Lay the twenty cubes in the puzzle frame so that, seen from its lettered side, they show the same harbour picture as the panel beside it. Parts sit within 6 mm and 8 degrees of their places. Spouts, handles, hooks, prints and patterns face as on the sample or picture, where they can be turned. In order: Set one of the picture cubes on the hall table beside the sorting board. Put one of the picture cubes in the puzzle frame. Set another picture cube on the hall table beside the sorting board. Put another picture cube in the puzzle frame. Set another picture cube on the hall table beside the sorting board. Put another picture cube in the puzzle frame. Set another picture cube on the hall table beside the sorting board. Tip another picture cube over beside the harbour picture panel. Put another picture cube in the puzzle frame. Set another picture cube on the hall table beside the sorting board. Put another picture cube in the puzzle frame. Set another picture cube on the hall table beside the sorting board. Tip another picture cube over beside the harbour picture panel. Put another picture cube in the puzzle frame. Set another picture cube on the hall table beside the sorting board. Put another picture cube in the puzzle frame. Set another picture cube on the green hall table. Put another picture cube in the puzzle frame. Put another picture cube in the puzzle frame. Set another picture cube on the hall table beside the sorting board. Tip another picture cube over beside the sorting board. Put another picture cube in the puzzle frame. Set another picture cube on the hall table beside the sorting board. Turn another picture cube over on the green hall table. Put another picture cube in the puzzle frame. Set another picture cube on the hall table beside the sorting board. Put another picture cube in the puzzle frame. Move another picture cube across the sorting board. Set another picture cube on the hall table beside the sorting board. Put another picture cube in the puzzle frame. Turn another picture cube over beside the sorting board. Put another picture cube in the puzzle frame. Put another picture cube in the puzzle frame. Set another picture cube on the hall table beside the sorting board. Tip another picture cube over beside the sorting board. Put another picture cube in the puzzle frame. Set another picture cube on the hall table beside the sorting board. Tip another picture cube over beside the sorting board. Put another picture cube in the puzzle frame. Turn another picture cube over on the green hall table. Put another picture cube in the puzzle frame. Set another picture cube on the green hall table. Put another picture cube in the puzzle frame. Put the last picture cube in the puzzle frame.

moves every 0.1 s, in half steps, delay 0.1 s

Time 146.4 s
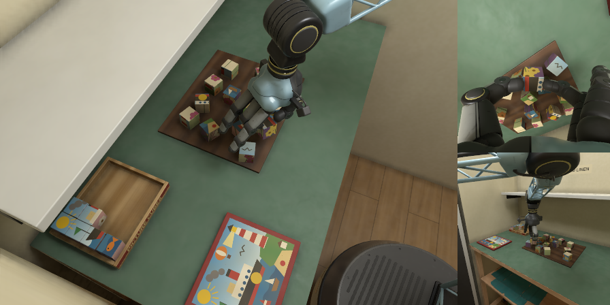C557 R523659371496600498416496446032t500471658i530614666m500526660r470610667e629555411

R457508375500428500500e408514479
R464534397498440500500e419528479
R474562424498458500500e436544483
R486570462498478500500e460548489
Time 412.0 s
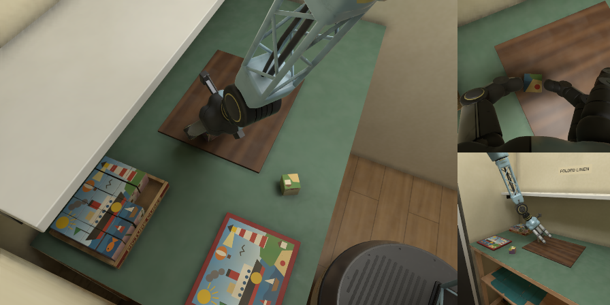C557 R487667383467582546580498560037t500469658i530624658m500529660r470625657e545506316

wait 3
R499508504502500500500
R499518506
R499524504
R500520502t500502500m500498500
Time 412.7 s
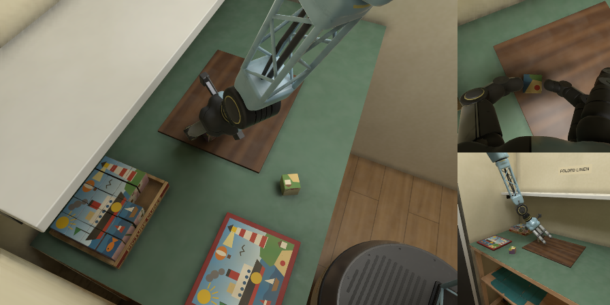C557 R487669383467582547580497560037t500469658i530624658m500529660r470625657e544508316

R502514500t500505500m500495500
Rt500502499i500499500m500497499r500498502
R500504500i500497503m500498499r500493506
R500502498i500496504
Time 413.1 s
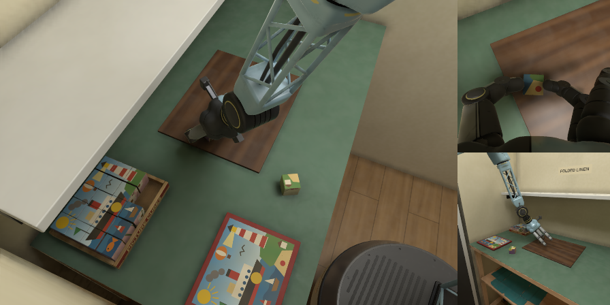C557 R487672384467582547580497560032t500471658i530623658m500526660r470625657e544510318

Rt500502499i500497502m500498499r500494505
R500498498i500497502r500494504
Rt500502500r500495504
R500496500r500495503
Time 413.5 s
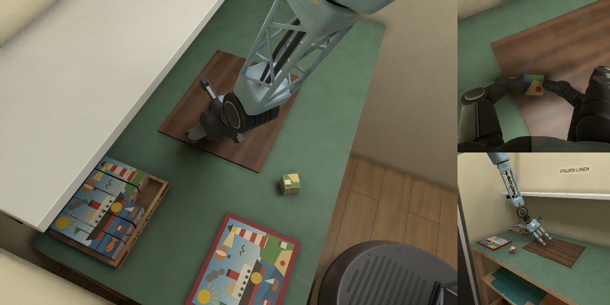C557 R487672384467582547580497560032t500470657i530615665m500526659r470617663e544510318

Ri500504497r500496503
R500494500
R500492500
R500486500
